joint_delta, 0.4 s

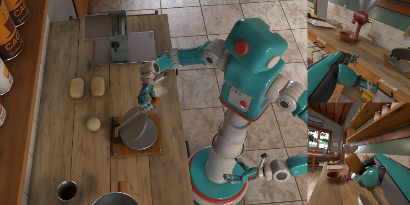R joints 3 48 22 120 100 -40 11, 350 -192 221, 39 83 -39, 81 -11 58, 3, tips 10 22 81, 14 36 82, 4 34 81, -9 37 80, -18 44 72. L joints 8 77 -43 119 30 14 107, 294 124 74, 6 -97 -25, -100 -7 2, 63, tips 10 8 81, 14 -69 82, 3 -70 83, -8 -70 80, -19 -69 68. Torso joints 406. Camera 811 231 1221, -40 -36 -84, -65 76 -2

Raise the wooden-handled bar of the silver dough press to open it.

R649590409355493515692497t503528485i498481491m499497499r500495497l501497499 L501500500500500499500500
